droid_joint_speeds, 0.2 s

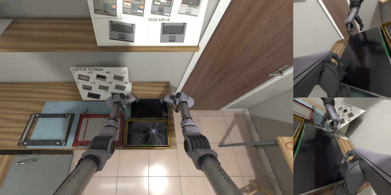R joints 31 0 44 40 -56 -66, 583 -159 40, 0 10 -99, 64 76 8, 39, tips 15 10 116, 24 83 117, 5 43 74, -11 40 66, -27 38 59. L joints 31 -5 45 35 -54 -63, 582 113 40, 0 -10 -99, -65 76 -8, 38, tips 15 -10 116, 24 -83 117, 5 -43 74, -11 -40 66, -27 -38 59. Torso joints 675. Base. Head 0 64. Camera 222 0 917, 43 0 -90, 0 -100 0

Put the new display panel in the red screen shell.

[0.13, 0.00, -0.33, 0.10, 0.15, -0.16, 0.60, 0.000, 0.000, 0.000, 0.000, 0.000, 0.000, 0.000, 0.000, 0.000, 0.000, 0.000, 0.000, 0.000, 0.000, 0.000, 0.11, 0.01, -0.30, 0.10, 0.15, -0.14, 0.60, 0.000, 0.000, 0.000, 0.000, 0.000, 0.000, 0.000, 0.000, 0.000, 0.000, 0.000, 0.000, 0.000, 0.000, 0.000, 0.000, 0.000, 0.000, 0.00, 0.00, 0.00]
